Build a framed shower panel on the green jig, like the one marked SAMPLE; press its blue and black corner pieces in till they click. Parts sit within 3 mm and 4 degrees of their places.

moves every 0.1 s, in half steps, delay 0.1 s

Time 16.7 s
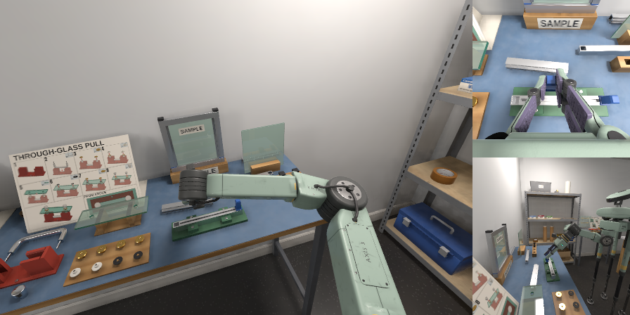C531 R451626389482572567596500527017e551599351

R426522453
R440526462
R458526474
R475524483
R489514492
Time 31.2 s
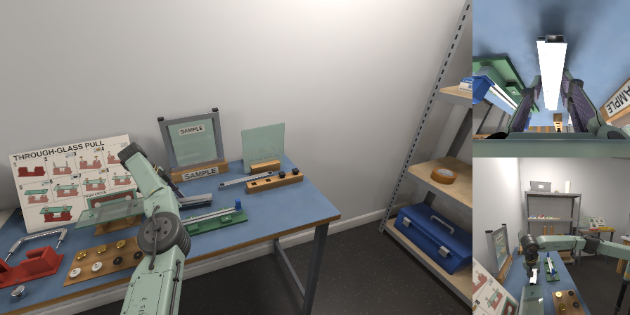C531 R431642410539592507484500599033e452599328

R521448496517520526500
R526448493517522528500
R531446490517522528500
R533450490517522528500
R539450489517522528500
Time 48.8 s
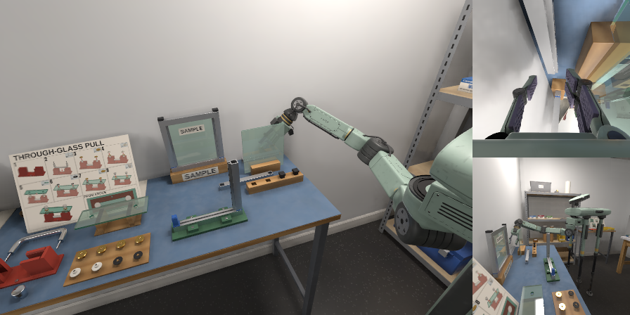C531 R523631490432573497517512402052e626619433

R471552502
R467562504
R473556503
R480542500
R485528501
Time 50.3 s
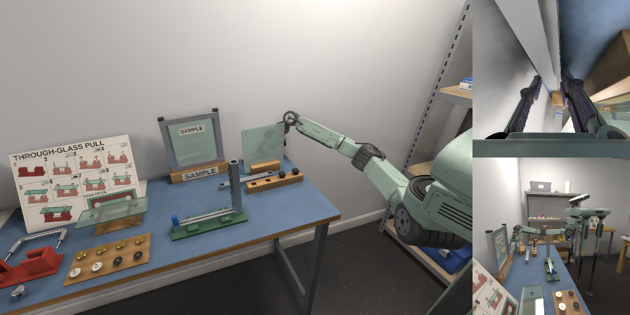C531 R515646491432573497517512402034e621626433

hold
R500468498
R501432494
R502404492505496497500
R500394492510492492500
R496390489514490491500
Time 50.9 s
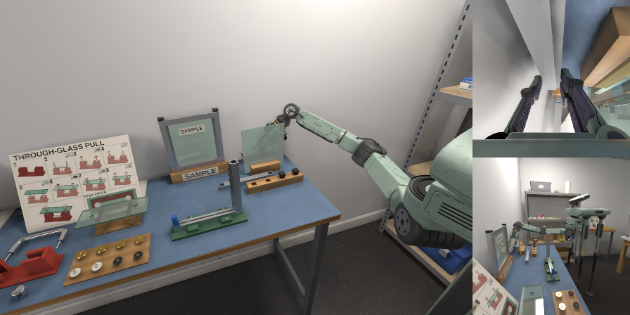C531 R515635490432574497518513402033e620619434

R495392485514490492500
R491390482514488492500
R490390480516488491500
R485394475516486489500
R481398470516486489500
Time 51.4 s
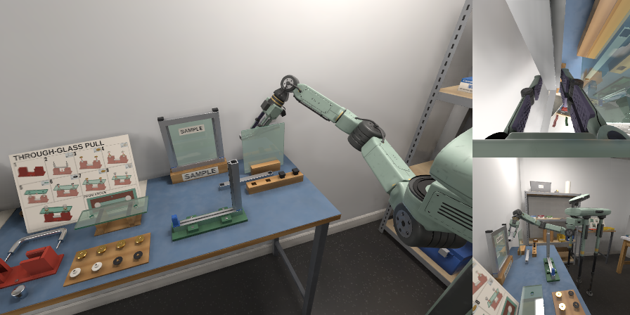C531 R514606486439579500529523407033e612598432

R474400464518486489500
R469402459521484488500
R463408450521484486500
R458416443523482486500
R453428438523482486500
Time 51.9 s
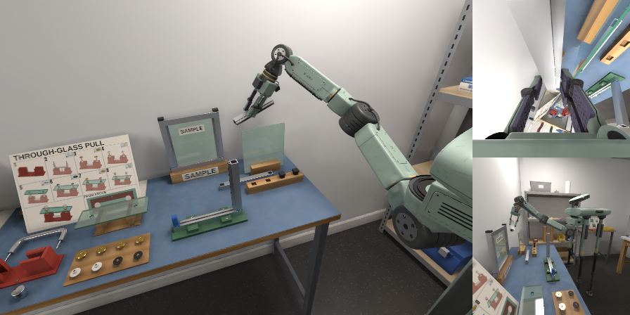C531 R505577474449586507547535419033e593574421

R446434430525480485500
R441450425525480485500
R438462421525480485500e439474456
R435476418525480485500e440488462
R433488416525480485500e442494464
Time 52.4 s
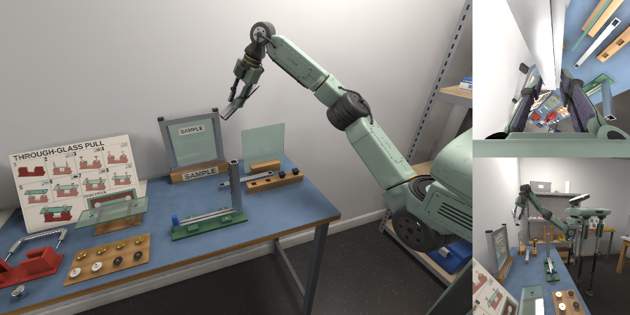C531 R490563454459589518566543439033e576565409

R433500414523480484500e447498467
R433508414523480486500e449502468
R435518414523480486500e453502470
R438526419523482486500
R438532419521482486500
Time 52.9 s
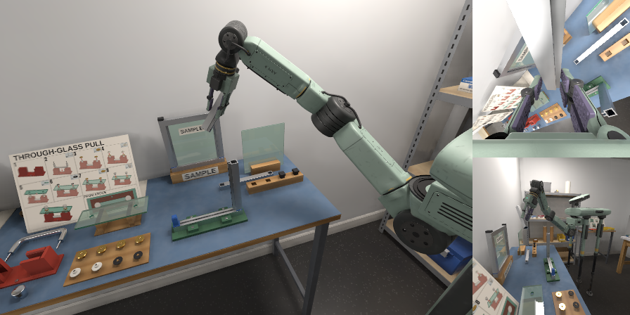C531 R472565432467589532582543462033e563565400

R438538419521480486500
R440544419523480486500
R444548422523482486500
R446554422521482486500
R448558423521480486500
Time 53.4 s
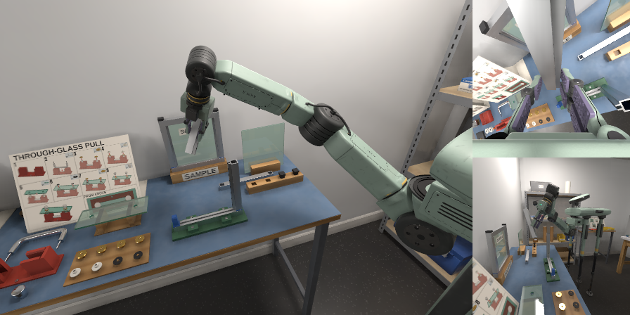C531 R458575412472586544591538484033e553568393

R449562425523480486500
R455564428523480486500
R457570428523480486500
R462572433523480484500
R468574437523480484500
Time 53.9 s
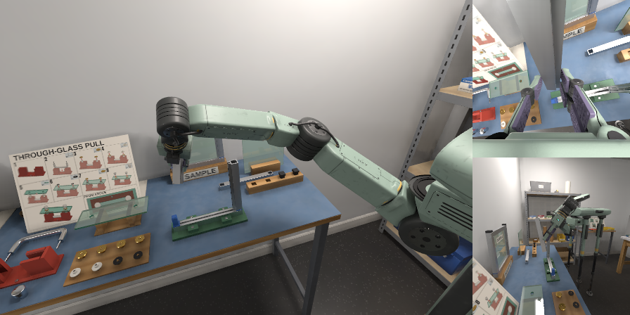C531 R444595391474578557596525510033e540576382

R473576438525478485500
R483564452523482486500
R491554464518484489500
R496538477512488492500
R499526485507492493500
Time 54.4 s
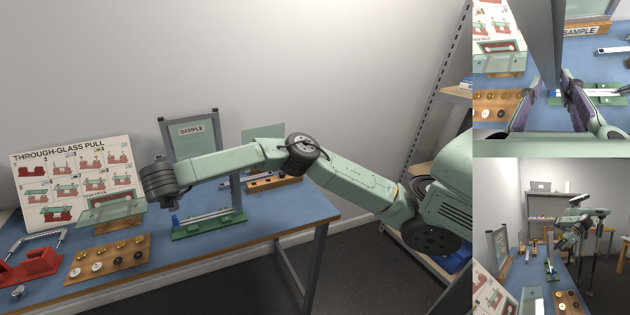C531 R438612378473568568595508529033e534582377

R500514492
hold
hold
hold
R500498500502500500500
hold
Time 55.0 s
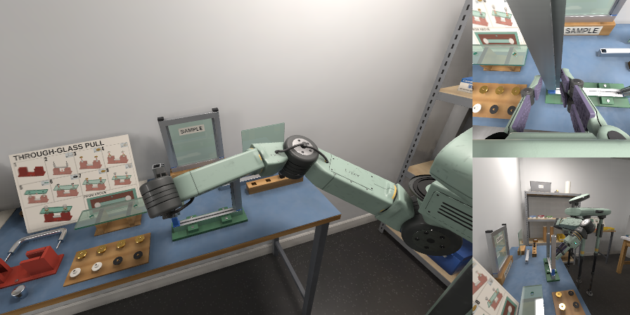C531 R438615376473567569595505532033e534582377

hold
R500500498500500502500
R500502498501502504500
R500506498501502504500
R500508500
